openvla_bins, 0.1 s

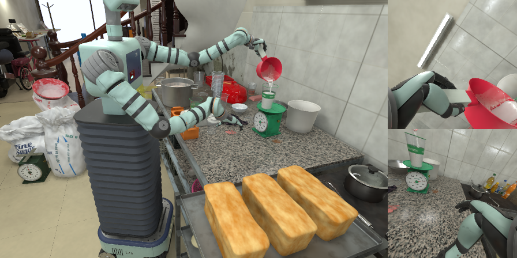R 184 -7 1169, -1 58 82, 99 10 -6, 81, tips 13 -22 96, 18 101 97, 3 101 98. L 409 -462 1340, 42 58 69, -77 64 -7, 27, tips 12 -18 104, 18 -57 105, 3 -58 105. Base. Camera 731, 3 -88 -47

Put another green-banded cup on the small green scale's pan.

128 128 128 128 128 128 255 128 128 128 128 128 128 128 128 128 126 127 138 115 129 125 37 128 128 128 128 128 128 128 128 128 128 128 128
